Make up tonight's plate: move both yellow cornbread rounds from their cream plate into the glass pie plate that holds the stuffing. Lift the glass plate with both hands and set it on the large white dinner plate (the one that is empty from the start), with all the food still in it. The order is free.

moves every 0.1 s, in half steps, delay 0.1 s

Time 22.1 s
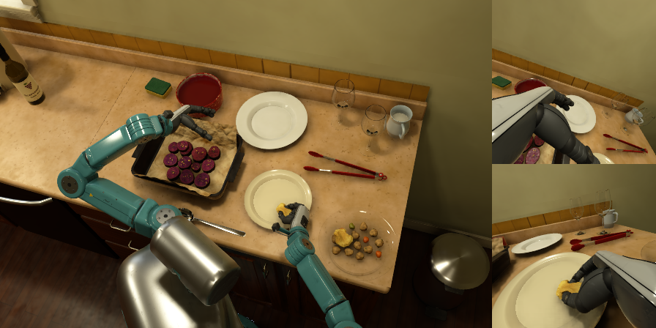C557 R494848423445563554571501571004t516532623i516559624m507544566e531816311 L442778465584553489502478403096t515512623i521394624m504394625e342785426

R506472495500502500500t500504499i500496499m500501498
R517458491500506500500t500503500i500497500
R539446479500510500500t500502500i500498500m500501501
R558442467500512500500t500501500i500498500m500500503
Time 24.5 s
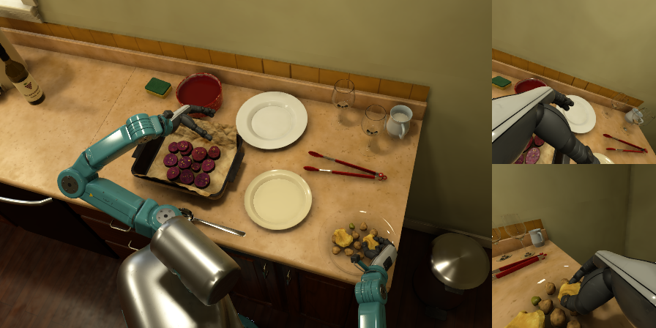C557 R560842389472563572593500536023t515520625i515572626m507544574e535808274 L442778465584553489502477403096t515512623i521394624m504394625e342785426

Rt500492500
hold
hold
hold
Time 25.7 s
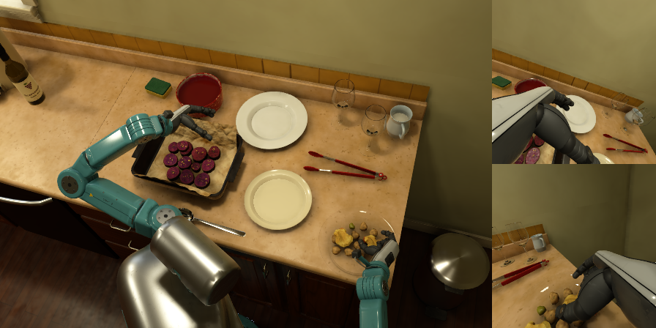C557 R560831389472563572593500536039t515509625i515584625m507544574e535802274 L442778465584553489502478403096t515512623i521394624m504394625e342785426

hold
hold
hold
Rt500497500i501504501m499500504
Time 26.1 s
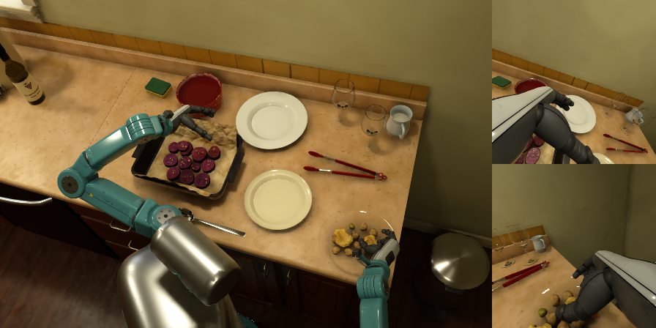C557 R560831389472563572593500536039t515509625i515584625m507544574e535802274 L442778465584553489502478403096t515512623i521394624m504394625e342785426

R500500500t500491500i502509501m499503520
Rt500484500i504516500m498524542
Rt500483499i505516499m498555544
Rt501488498i504511498m499552527
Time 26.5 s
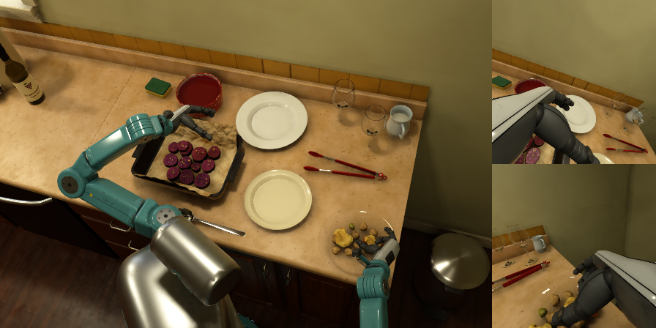C557 R560831389472563572593500536076t515494625i519602625m504567618e535802274 L442778465584553489502478403096t515512623i521394624m504394625e342785426

Rm500537508
Rt500497499m500517500
hold
Rt500506501i500498500m500499499 Lt500499500i500501500m500502500
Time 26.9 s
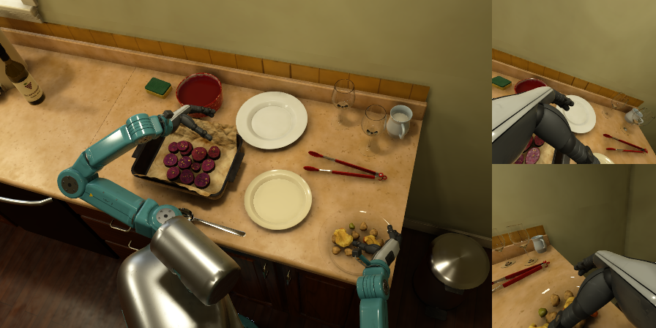C557 R560831389472563572593500536096t515488623i521606624m504606626e535802274 L442778465584553489502478403096t515512623i521394624m504394625e342785426

R500490500t500512501i500493501m500491499 L500504500t500493501i500507501m500507500
R500480500t500516501i500488501m500488500 L500506500t500489501i500512501m500512500
R500482500t500513500i500486500m500487500 L500506500t500485501i500514501m500512500
Rt500512500i500488500m500487500 Lt500487500i500512500m500512500
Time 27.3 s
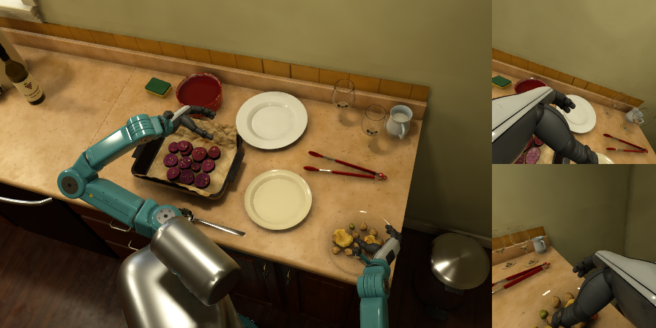C557 R560828389472563572593500536074t515504624i521593625m504593625e535801274 L442779465584553489502477403079t515500624i521407626m504405625e342785426

Rt500514500i500488500m500488500 Lt500488500i500511500m500512500
R500500500t500514500i500487500m500488500 Lt500487500i500510500m500512500
Rt500505500i500488500m500488500 Lt500487500i500511500m500512500
R497500500502500501500t500503500i500495500m500495500 Lt500499500i500503500m500504500
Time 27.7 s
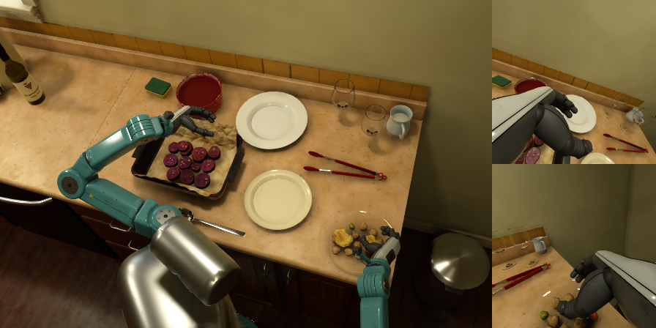C557 R560828389472563572593500536044t515518624i521577625m504577625e535801274 L442779465584553489502477403049t515485625i521421626m504420625e342785426

R493498500505502509500t500502500i500496500m500495500 Lt500493499i500505499m500503499
R484496501510504523500e497496490 Lt500499500i500504500m500503500
R475492503518506536500t500503500i500497500m500499500e497496490 Lt500497500i500505500m500505500
R466486502522508550500t500499500i500499500m500500501e497500485 Lt500501500i500500501m500501500
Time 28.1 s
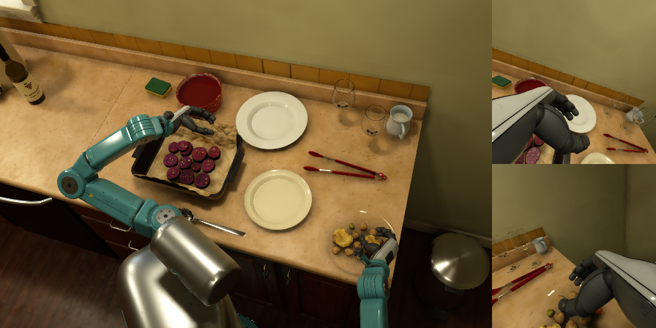C557 R557827390467555576594509534038t515520624i521573625m504573625e535801273 L442779465584553489502478403041t515481624i521426625m504424625e342785426

R462482501527512564500t500503500i500498500m500499500e496506482 L500500500t501488498i500507499m500503499
R461474498532514577500t500501500i501500500m500499500e496506479 Lt500498500i500501500m500502500
R458466496536516591500i500501500e494506475 Lt500493499i500506499m500503500
R463462489536520604500i500501500e492508471 Lt499504501i500498500m500500501
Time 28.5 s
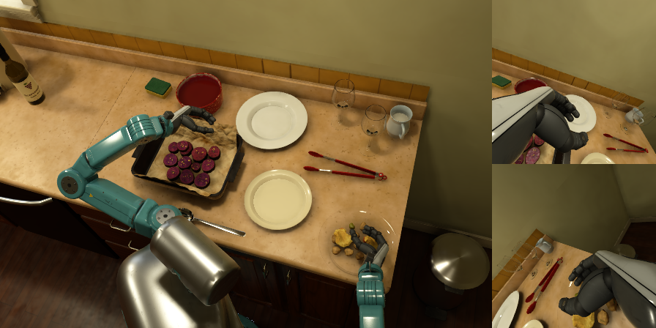C557 R548819390456510589577555532036t515521624i521572625m504573625e534802268 L442779465584553489502477403032t516476624i521430625m504428625e342785426

R471460485535522615500e490508467
R480462480533524624500e490508470
R491466475533526631500e488508466
R500472470532526638500e487510465 Li500499500
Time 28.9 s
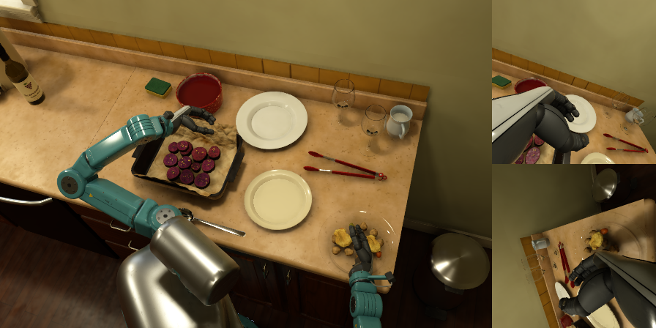C557 R545809385489460591513590542036t515522624i521573625m504573625e532803261 L442779465584553489502477403036t515479624i521428625m504427626e342785426

R508482463532526643500e485510463
R512494461531526647500
R515508461529524646500
R513520460529524643500
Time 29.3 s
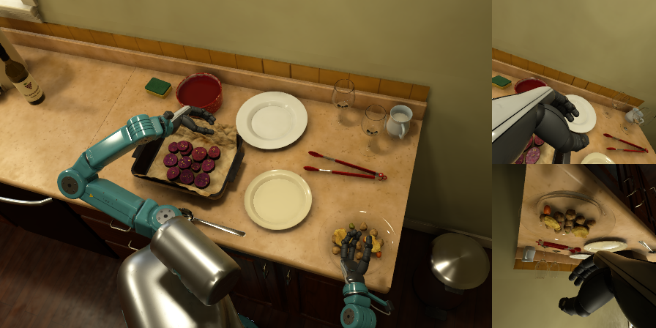C557 R550807377553465578440549563036t515522624i521573625m504573625e529804253 L442779465584553489502477403037t515479625i521427625m504427626e342785426

R509530459527524639500
R503538460524526632500
R498542460523526624500
R492542464522524613500e482502474
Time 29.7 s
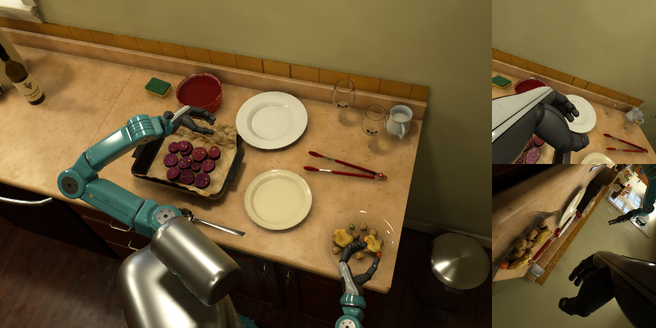C557 R552817367575522563443472577036t515522624i521573625m504573625e525807247 L442779465584553489502477403037t515479625i521427625m504427626e342785426

R490542467520524601500e484496478
R486538472517524589500e487498480
R485536476513520575500
R487528480509516560500
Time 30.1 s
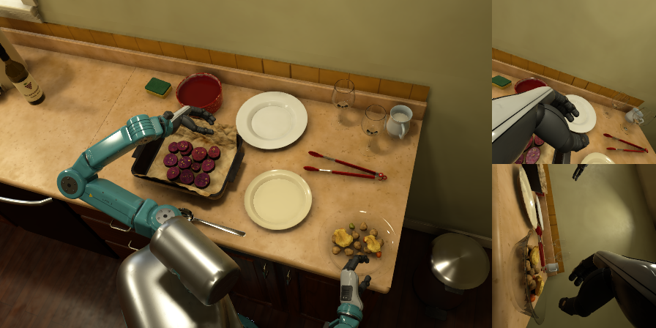C557 R549827361556561556488438578036t515522624i521573625m504573625e522807242 L442779465584553489502477403037t515479625i521427625m504427626e342785426

R488520483507514546500
R491514488504510531500
R496508495503506515500
R498502499
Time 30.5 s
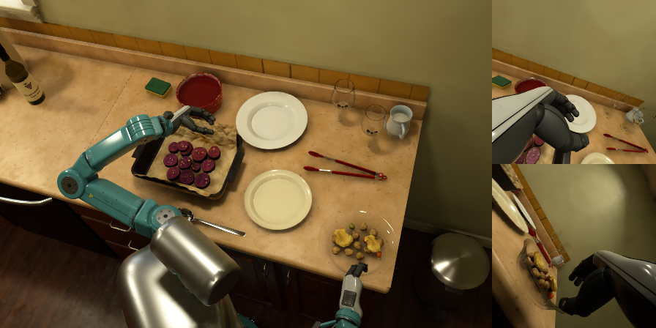C557 R547831358544571555510435576036t515522624i521573625m504573625e521807241 L442779465584553489502477403037t515479625i521427625m504427626e342785426

R500500500500500500500
hold
hold
hold
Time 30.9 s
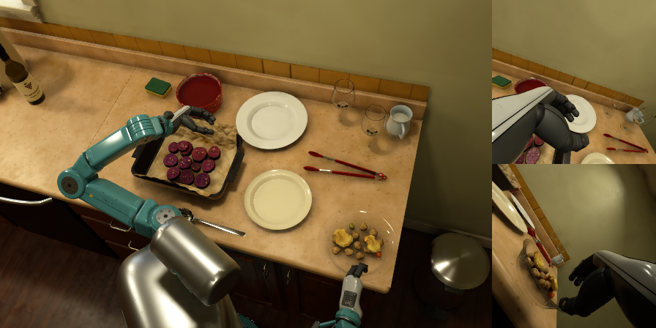C557 R547831358544571555511435576036t515522624i521573625m504573625e521807241 L442779465584553489502477403037t515479625i521427625m504427626e342785426

L502500501
L506502505497500498500
L511504511494500498500e509508522
L518506516492502497500e516512535
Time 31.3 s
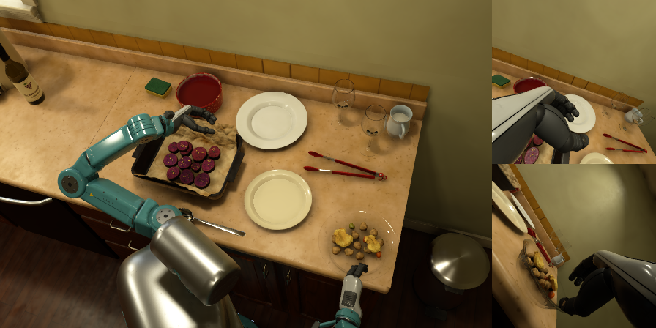C557 R547831358544571555510435576036t515522624i521573625m504573625e521807241 L444779466585552488501475403037t515479625i521427625m504427626e343786428

L524510521490502497500e521514541
L530512523488502496500e527516546
R500500500 L539516525485502496500e533520553
L548520527482502497500e541520559
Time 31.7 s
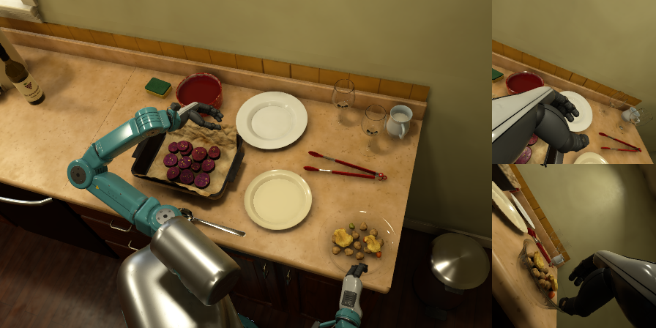C557 R547831358544571555510435576036t515522624i521573625m504573625e521807241 L450782470586548482499467406037t515479625i521427625m504427626e348789439

L554524529482502497500e551520562
L563528526481502498500e560522563
L576534523480502500500e570528566
L585540517479502501500e581528565
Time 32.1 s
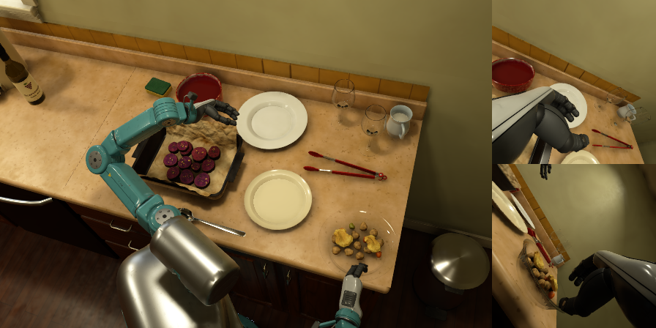C557 R546831358544571555510435576036t515522624i521573625m504573625e521807241 L463788476586543474496453412037t515479625i521427625m504427626e361795453

L593544511479502504500e591520559
L600548501481502508500e597520554
L607552492483502509500e607520547
L613554481484502511500e612520541
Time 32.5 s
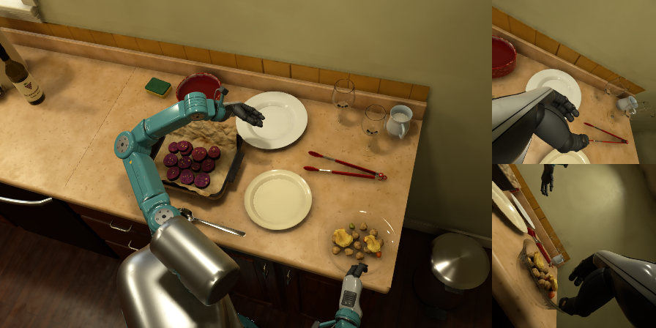C557 R546831358544571555510435576036t515522624i521573625m504573625e521807241 L485798477583543465497441420037t515479625i521427625m504427626e381799465

L614554469486500515500e621516530
L614552459491500515500e627510519
L613554448493502515500e621510507
L610554438498502516500e621506497
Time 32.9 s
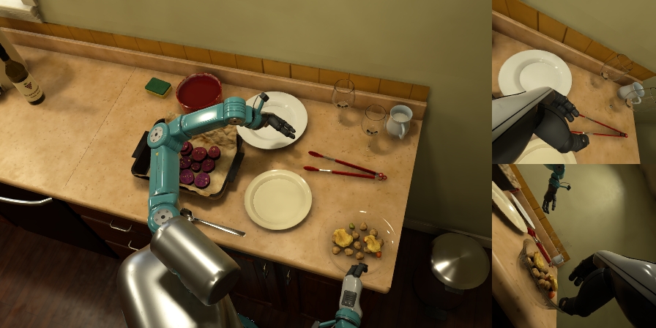C557 R547831358544571555510435576036t515522624i521573625m504573625e521807241 L509810469578549460503434425037t515479625i521427625m504427626e407802470

L602550430501500516500e622502485
L596546425505500516500e617500476
L588542421506500515500e607498469
L578538418510500513500e603496461
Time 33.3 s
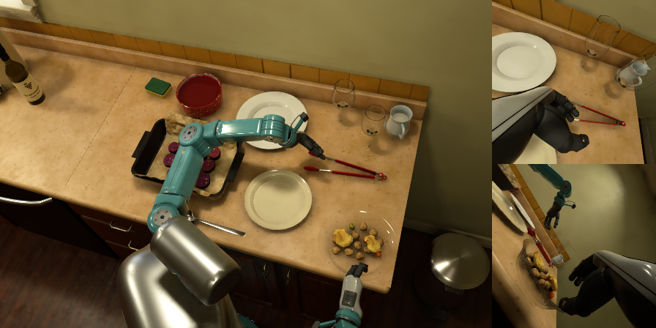C557 R546831358544571555510435576036t515522624i521573625m504573625e521807241 L530820454571559461511436424037t515479625i521427625m504427626e433802466

L569534420511500511500e591496457
L560528422513500510500e584494453
L552524426515498507500e571494454
L545520431515498504500e564494453
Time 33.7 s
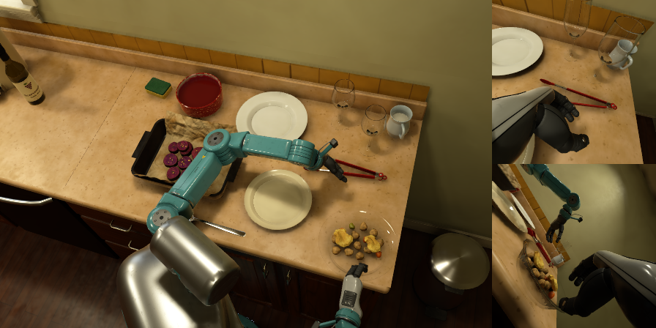C557 R546831358544571555510435576036t515522624i521573625m504573625e521807241 L544827437566567467516445418037t515479625i521427625m504427626e451801456

L538514438513500503500e555494454
L530510445510500503500e544494459
L524508453510500503500
L518508463510500500500
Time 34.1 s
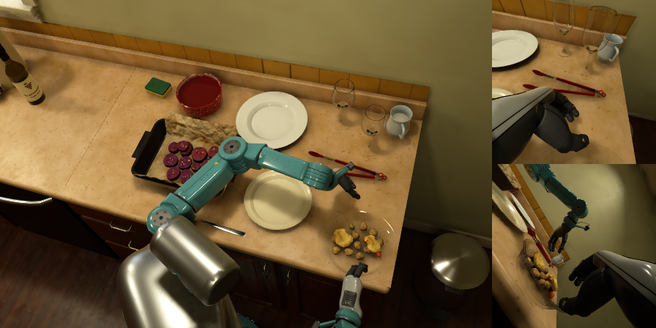C557 R546831358544571555510435576036t515522624i521573625m504573625e521807241 L551830426564572474517453414037t515479625i521427625m504427626e462800447

L514506473507500500500
L509504482503500500500
L503500490
L500500497
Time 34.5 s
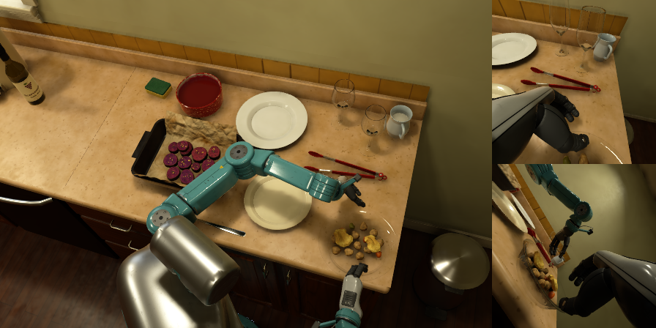C557 R546831358544571555510435576036t515522624i521573625m504573625e521807241 L553831421565573476517456412037t515479625i521427625m504427626e465800444

hold
hold
R499514502t500501500i500499500m500499500 L498516499t500499500i500501500m500501500
R499530504 L500532497
